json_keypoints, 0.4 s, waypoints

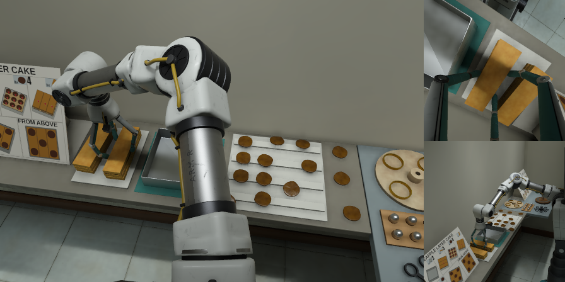R 585 161 849, 0 -1 -100, 5 100 -1, 71, tips 0 -43 199, 35 21 199, -35 21 199. Base. Camera 8 -210 1610, 64 9 -77, 11 -99 -2
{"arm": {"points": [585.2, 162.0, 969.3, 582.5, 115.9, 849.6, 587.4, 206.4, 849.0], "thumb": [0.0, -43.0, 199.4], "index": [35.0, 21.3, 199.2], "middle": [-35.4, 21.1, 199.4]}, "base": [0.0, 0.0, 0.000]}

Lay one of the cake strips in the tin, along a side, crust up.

{"arm": {"points": [584.2, 160.8, 978.5, 583.3, 124.0, 858.3, 587.2, 198.3, 858.6], "thumb": [0.0, -37.5, 198.8], "index": [31.9, 17.5, 198.7], "middle": [-32.3, 17.3, 198.8]}, "base": [0.0, 0.3, 0.000]}
